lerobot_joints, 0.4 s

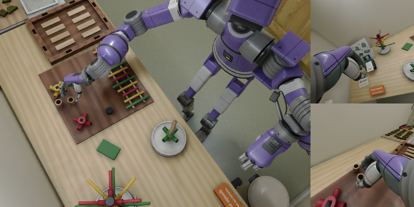R joints 65 42 -38 84 15 -73 106, 655 -361 72, 50 18 -85, 34 -94 0, 44, tips 15 17 124, 24 76 125, 6 76 125, -10 40 66. L joints 120 59 -40 101 79 -115 33, 451 318 449, 0 0 -100, -100 0 0, 14, tips 15 -32 124, 23 -61 125, 6 -61 125, -10 -40 66. Torso joints 458. Base. Camera 817 237 1266, -32 -25 -92, -72 69 6
{"right_j1.pos": 64.9, "right_j2.pos": 42.4, "right_j3.pos": -37.8, "right_j4.pos": 83.5, "right_j5.pos": 14.6, "right_j6.pos": -73.3, "right_j7.pos": 105.9, "right_grip.pos": 46, "right_thumb_x.pos": 14.5, "right_thumb_y.pos": 17.1, "right_thumb_z.pos": 124.5, "right_index_x.pos": 23.9, "right_index_y.pos": 76.4, "right_index_z.pos": 125.5, "right_middle_x.pos": 5.9, "right_middle_y.pos": 76.4, "right_middle_z.pos": 125.4, "right_ring_x.pos": -9.8, "right_ring_y.pos": 40.2, "right_ring_z.pos": 65.9, "left_j1.pos": 119.5, "left_j2.pos": 59.3, "left_j3.pos": -40.0, "left_j4.pos": 101.1, "left_j5.pos": 78.7, "left_j6.pos": -115.1, "left_j7.pos": 32.7, "left_grip.pos": 14, "left_thumb_x.pos": 14.8, "left_thumb_y.pos": -32.4, "left_thumb_z.pos": 124.4, "left_index_x.pos": 23.3, "left_index_y.pos": -61.2, "left_index_z.pos": 125.2, "left_middle_x.pos": 5.9, "left_middle_y.pos": -61.0, "left_middle_z.pos": 124.9, "left_ring_x.pos": -9.9, "left_ring_y.pos": -40.1, "left_ring_z.pos": 66.1, "t1.pos": 458.3, "forward.pos": 0.0, "left.pos": 0.0, "turn_left.pos": 0.0}

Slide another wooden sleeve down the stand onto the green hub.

{"right_j1.pos": 64.0, "right_j2.pos": 41.4, "right_j3.pos": -38.1, "right_j4.pos": 81.6, "right_j5.pos": 13.4, "right_j6.pos": -71.3, "right_j7.pos": 106.4, "right_grip.pos": 46, "right_thumb_x.pos": 14.5, "right_thumb_y.pos": 17.2, "right_thumb_z.pos": 124.5, "right_index_x.pos": 23.9, "right_index_y.pos": 76.6, "right_index_z.pos": 125.4, "right_middle_x.pos": 5.9, "right_middle_y.pos": 75.5, "right_middle_z.pos": 125.4, "right_ring_x.pos": -9.8, "right_ring_y.pos": 40.3, "right_ring_z.pos": 65.8, "left_j1.pos": 119.5, "left_j2.pos": 59.3, "left_j3.pos": -40.0, "left_j4.pos": 101.1, "left_j5.pos": 78.7, "left_j6.pos": -115.1, "left_j7.pos": 32.7, "left_grip.pos": 14, "left_thumb_x.pos": 14.7, "left_thumb_y.pos": -32.2, "left_thumb_z.pos": 124.1, "left_index_x.pos": 23.3, "left_index_y.pos": -61.3, "left_index_z.pos": 125.2, "left_middle_x.pos": 5.9, "left_middle_y.pos": -61.1, "left_middle_z.pos": 125.0, "left_ring_x.pos": -9.9, "left_ring_y.pos": -40.1, "left_ring_z.pos": 66.4, "t1.pos": 458.3, "forward.pos": -0.1, "left.pos": -0.1, "turn_left.pos": 0.0}
